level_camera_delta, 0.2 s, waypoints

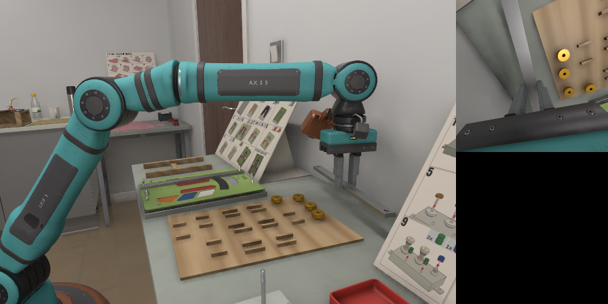R 260 239 648, 0 100 -1, -99 -1 -13, 22. Camera 310, -1 24 97, 100 4 0

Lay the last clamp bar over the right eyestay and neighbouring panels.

R436480512501542499492
